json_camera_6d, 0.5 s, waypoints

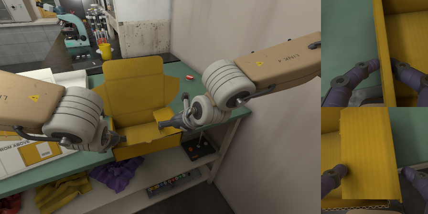R 46 77 543, -27 30 91, 96 8 26, 75, tips 0 -46 146, 0 45 147. L -177 126 519, -13 30 94, 97 -13 18, 5, tips 0 23 146, 0 2 146. Base. Head -12 38. Camera 462, 0 -79 -62
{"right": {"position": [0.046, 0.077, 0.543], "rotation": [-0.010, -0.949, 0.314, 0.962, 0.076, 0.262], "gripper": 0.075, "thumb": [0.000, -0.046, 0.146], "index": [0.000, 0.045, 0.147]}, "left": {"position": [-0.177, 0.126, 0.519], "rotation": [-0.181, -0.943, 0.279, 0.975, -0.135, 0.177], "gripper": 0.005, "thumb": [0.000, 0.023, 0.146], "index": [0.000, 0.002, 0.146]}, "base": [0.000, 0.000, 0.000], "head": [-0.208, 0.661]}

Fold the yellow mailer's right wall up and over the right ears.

{"right": {"position": [0.046, 0.079, 0.554], "rotation": [-0.126, -0.950, 0.287, 0.960, -0.044, 0.276], "gripper": 0.068, "thumb": [0.000, -0.045, 0.146], "index": [0.000, 0.040, 0.147]}, "left": {"position": [-0.178, 0.126, 0.519], "rotation": [-0.181, -0.943, 0.279, 0.975, -0.134, 0.177], "gripper": 0.000, "thumb": [0.000, 0.017, 0.143], "index": [0.000, 0.011, 0.141]}, "base": [0.000, 0.000, 0.000], "head": [-0.208, 0.662]}
